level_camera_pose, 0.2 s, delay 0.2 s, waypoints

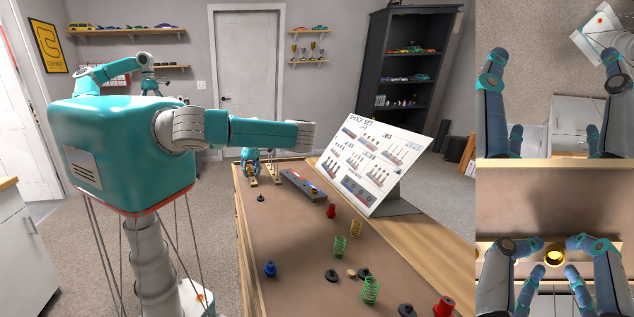R 44 429 889, 0 100 0, -64 0 -77, 39, tips 0 -27 123, 27 0 123, 0 26 123, -26 0 123. L -444 148 1148, -1 100 -1, 83 0 -55, 126, tips 0 73 123, 73 0 123, 0 -73 123, -73 0 123. Base. Camera 1327, -1 37 93, 100 4 0
R511607472500600500436500423039t500500500i500500500m500500500r500500500 L389537537499600499583500445126t500500500i500500500m500500500r500500500 B500500500

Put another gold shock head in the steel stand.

R511607472500600500436500423027t500507500i493500500m500493500r506500500 L389537537500600500583500445126 B499500500
